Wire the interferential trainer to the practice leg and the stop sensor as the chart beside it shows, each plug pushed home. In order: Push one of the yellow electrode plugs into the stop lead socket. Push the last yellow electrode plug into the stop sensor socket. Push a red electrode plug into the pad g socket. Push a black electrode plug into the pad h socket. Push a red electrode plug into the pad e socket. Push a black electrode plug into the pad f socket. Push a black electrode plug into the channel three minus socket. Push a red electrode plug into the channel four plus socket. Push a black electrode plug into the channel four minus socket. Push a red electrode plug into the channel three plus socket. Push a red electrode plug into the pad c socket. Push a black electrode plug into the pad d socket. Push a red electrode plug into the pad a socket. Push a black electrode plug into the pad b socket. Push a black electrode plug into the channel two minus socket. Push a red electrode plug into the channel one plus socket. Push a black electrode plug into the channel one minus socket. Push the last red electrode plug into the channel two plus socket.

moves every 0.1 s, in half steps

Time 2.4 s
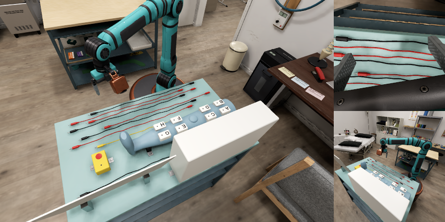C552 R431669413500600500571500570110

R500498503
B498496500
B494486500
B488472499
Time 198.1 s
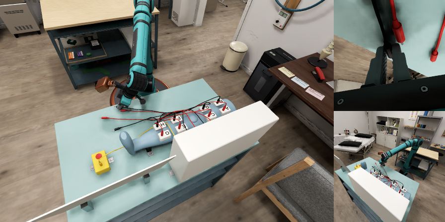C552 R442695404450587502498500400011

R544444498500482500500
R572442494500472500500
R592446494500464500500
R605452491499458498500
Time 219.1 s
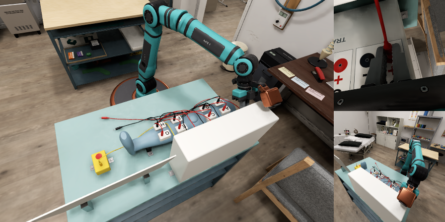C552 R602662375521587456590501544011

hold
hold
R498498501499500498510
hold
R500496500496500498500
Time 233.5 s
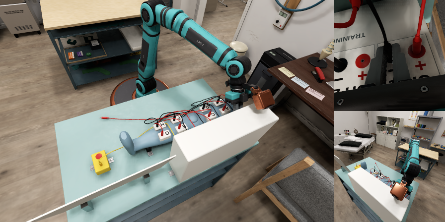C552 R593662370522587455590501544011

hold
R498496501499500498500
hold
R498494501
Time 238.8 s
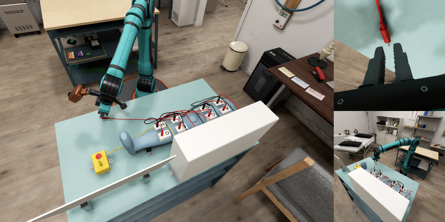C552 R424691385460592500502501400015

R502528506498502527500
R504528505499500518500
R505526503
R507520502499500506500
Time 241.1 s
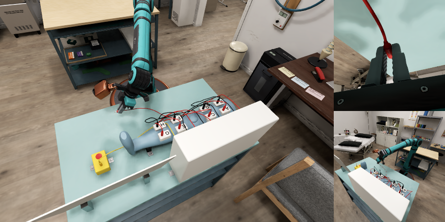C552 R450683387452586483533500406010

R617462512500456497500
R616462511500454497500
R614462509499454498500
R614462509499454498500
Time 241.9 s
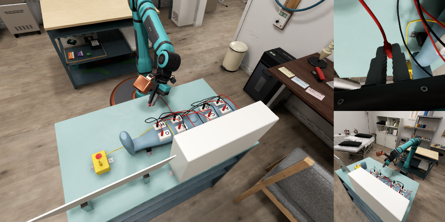C552 R491670390468586461578500438010

R612462506499454498500
R610462507499454498500
R609462506500456497500
R611462504500456497500
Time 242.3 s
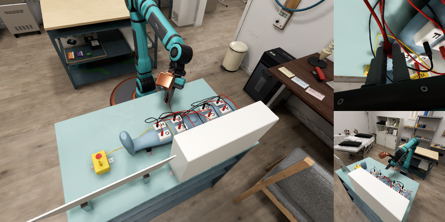C552 R511663391481586453592500462010

R609462503500454497500
R611462502499454498500
R611462502499454498500
R611462502499454498500
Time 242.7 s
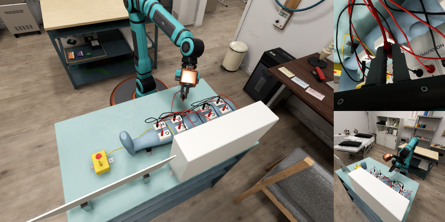C552 R531657391494586449599500489010

R610462500500454500500
R610462500502454499500
R610464497500454497500
R610462497500454497500
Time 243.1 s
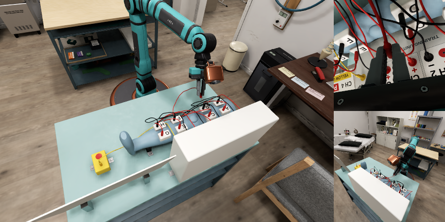C552 R550650391508586450598501518010

R609462496499456498500
R601474489499460498500
R589488481500466497500
R569508468500476497500
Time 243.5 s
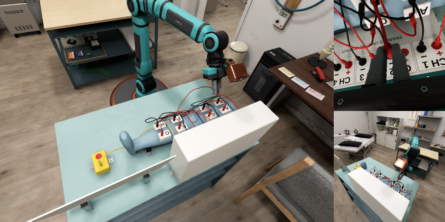C552 R568646389520586454591500540010

R553524458500486497500
R539542449500494500500
R531548445
R526550446
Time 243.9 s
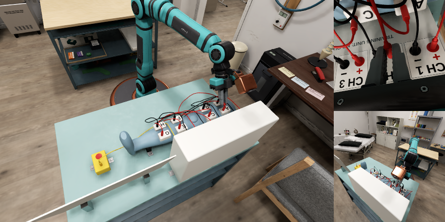C552 R575653381522586455590500544010

R524546450
R521538458
R517530466
R511522476
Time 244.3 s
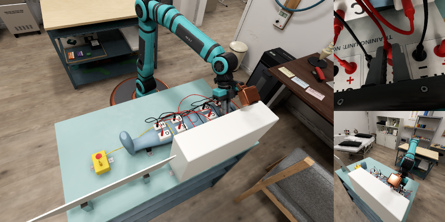C552 R579661372522586455590500544010

R506514485
R502506493
hold
hold
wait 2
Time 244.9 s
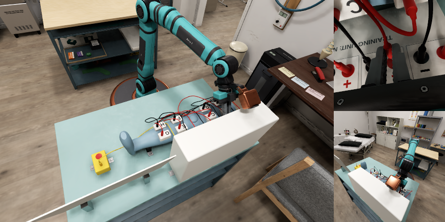C552 R580663370522586455590500544010

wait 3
R499496498
R501496494
R503496490
R505498491
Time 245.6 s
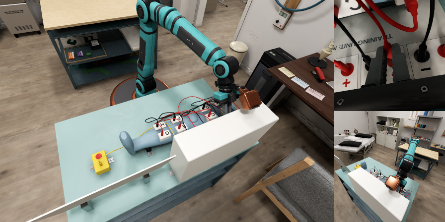C552 R580662369522586455590500544010

R505496491
R505496491
R504496489
R504496489
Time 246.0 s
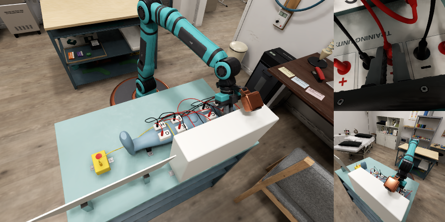C552 R582662367522586455590500544010

R504498489
R504498489
R506498488
R506498488
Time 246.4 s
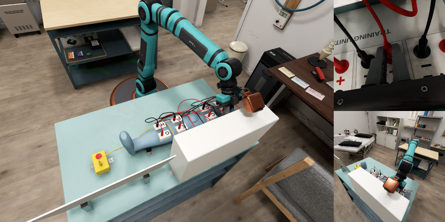C552 R582662366522587455590500544010

R508498484
R508498481
R508498481
R498498501500500500500
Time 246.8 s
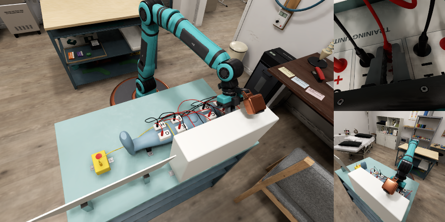C552 R583662365521587456590500544010

R498498501496500498500
hold
hold
R499498498500500500500
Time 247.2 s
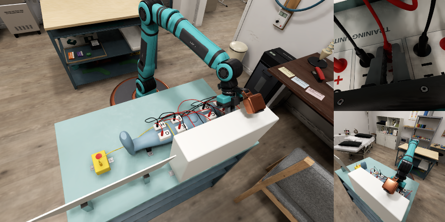C552 R583662365522587455590500544010

hold
R498498501
hold
hold
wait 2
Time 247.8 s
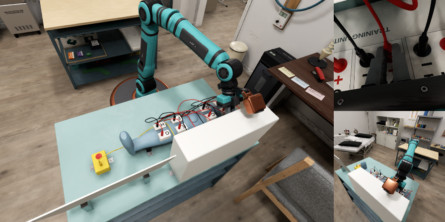C552 R583662365522587455590500544010

R498496501500500500510
R498496501499500498500
hold
hold
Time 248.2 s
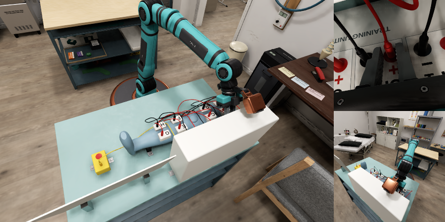C552 R583662365523586455590500544020

R498496501
R498494501
R497488505
R494480512
R487466526
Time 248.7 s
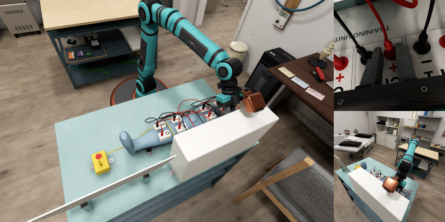C552 R582661365523586455590500544020

R478450543
R469438560
R461430577
R457432588
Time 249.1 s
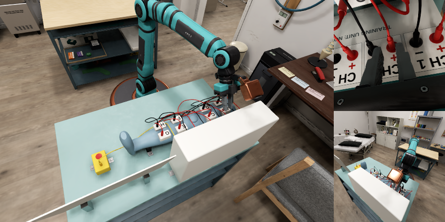C552 R578651375523586455590500544020

R454438593
R452446597
R450456601
R448460605
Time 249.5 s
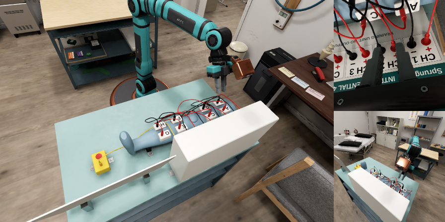C552 R569641391523586454590500544020

R446464606
R448464605
R448464605
R448464605
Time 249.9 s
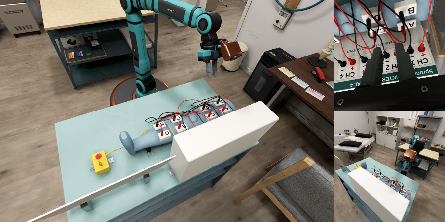C552 R560635410523586454590500544020

R446464606
R446464606500500500520
R446464606
R448466602500500500532
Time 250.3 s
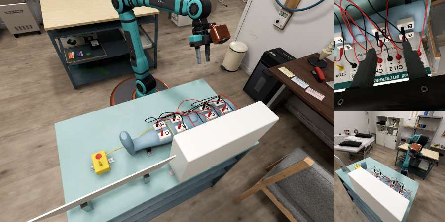C552 R551629429523586454590500544040

R452468594
R459474581501500502520
R469480560
R480488539
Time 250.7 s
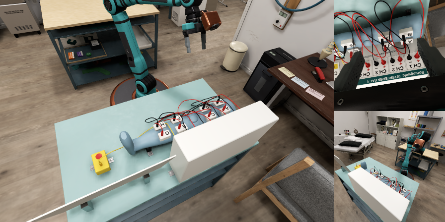C552 R543624444522586454590500544081

hold
R498496507
hold
hold
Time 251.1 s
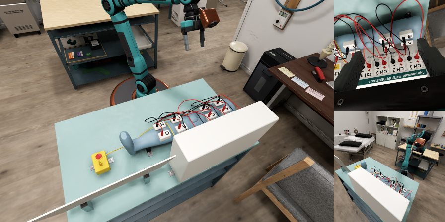C552 R542623447522586454590500544081

hold
hold
hold
hold
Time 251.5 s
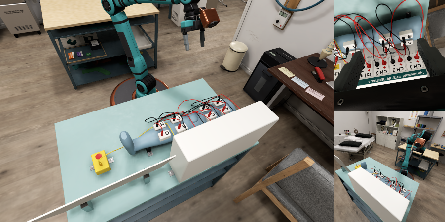C552 R542623447522586454590500544081

hold
hold
hold
hold
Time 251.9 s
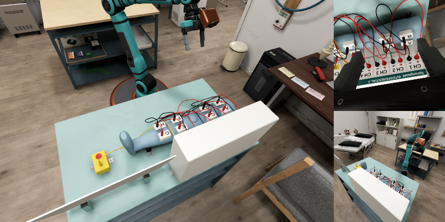C552 R542623447522586454590500544081

done
